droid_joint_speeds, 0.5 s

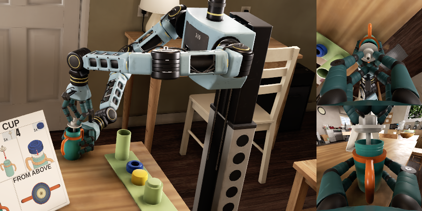R joints 45 17 -90 67 92 26 55, 578 73 50, 73 68 -11, 68 -73 1, 52, tips 19 -34 130, 19 34 131, -19 35 131, -19 -35 131. L joints 93 12 -105 62 -80 78 3, 565 59 148, 0 0 -100, 70 -72 0, 18, tips 19 15 130, 19 -19 131, -19 -6 127, -19 6 127. Torso joints 751. Base. Camera 948 1588 965, -37 -83 -43, -93 36 12

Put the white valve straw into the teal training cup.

[0.00, 0.00, 0.00, 0.00, 0.00, 0.00, 0.00, 0.66, 0.000, 0.000, 0.000, 0.000, 0.000, 0.000, 0.000, 0.000, 0.000, 0.000, 0.000, 0.000, -0.05, -0.02, -0.01, -0.06, -0.02, -0.03, -0.03, 0.98, 0.000, 0.000, 0.000, 0.000, 0.000, 0.000, 0.000, 0.000, 0.000, 0.000, 0.000, 0.000, 0.000, 0.000, 0.000, 0.000]
